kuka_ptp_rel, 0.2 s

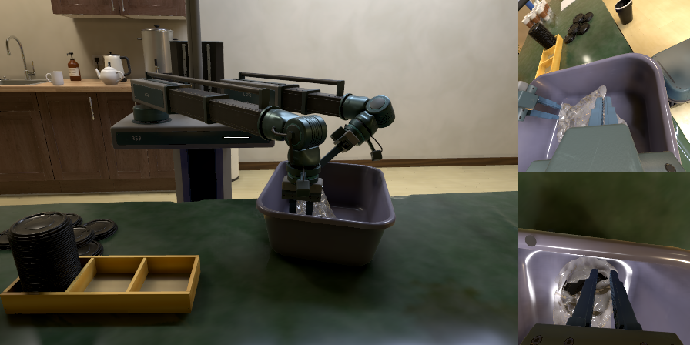R joints -34 210 200 0 -90 -129, 726 280 37, 0 0 -100, -30 -95 0, 20. L joints 38 75 105 47 -111 -137, 537 350 123, 13 -76 -64, -92 15 -36, 2. Torso joints 537. Camera 1358 133 426, -93 8 -35, 8 100 1

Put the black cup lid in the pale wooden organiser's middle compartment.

R: PTP_REL {A1 0.41, A2 -3.4, A3 -3.3, A4 1.27, A5 1.54, A6 -0.43}
R: GRIP(0.1)
L: PTP_REL {A1 -0.60, A2 -1.0, A3 -1.0, A4 -2.27, A5 0.85, A6 -0.01}
L: GRIP(0.0)
